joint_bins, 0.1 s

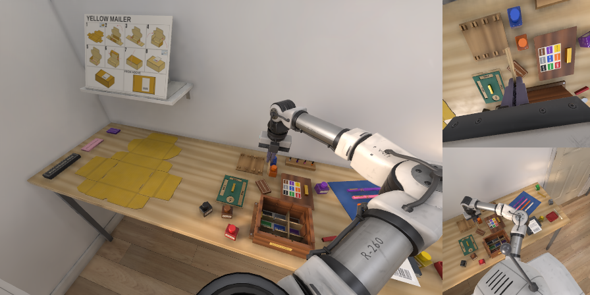R joints 49 104 -96 93 -77 83 43, 785 -21 158, 1 0 -100, 0 -100 0, 3. Torso joints 653. Base. Camera 251 25 653, 72 22 -65, 30 -96 0

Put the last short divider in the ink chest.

141 130 131 148 127 126 134 0 129 128 128 128
